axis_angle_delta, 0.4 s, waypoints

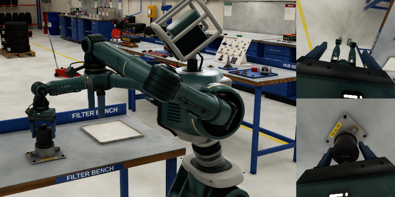R 518 -457 101, -1 -1 -100, 87 -49 -1, 79. L 411 72 345, 0 0 -100, 0 -100 0, 110. Base. Camera 729 1310 701, -36 -90 -25, -93 37 -1

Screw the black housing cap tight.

right position: 0.0 0.0 0.1; rotation: 0.01 0.01 1.00 48.5; gripper: 8.0
left position: 0.0 0.0 0.0
base: 0.0 0.0 0.0
